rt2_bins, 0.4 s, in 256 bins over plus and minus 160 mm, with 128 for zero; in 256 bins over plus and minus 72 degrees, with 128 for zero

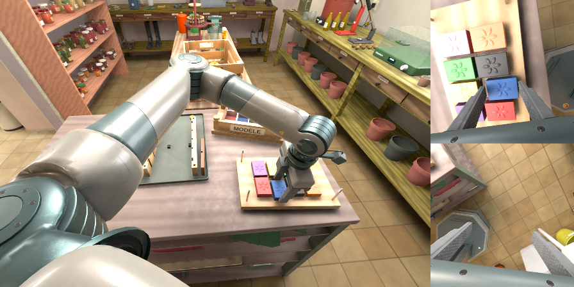R 432 -380 1031, 0 0 -100, 0 -100 0, 128. L 516 59 892, 10 8 -99, -82 -56 -13, 69. Base. Head 34 45. Camera 122 44 1425, 58 40 -70, 56 -83 0

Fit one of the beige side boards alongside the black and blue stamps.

0 128 128 128 128 128 128 0 135 134 128 128 128 128 117 128 128 128 128 128
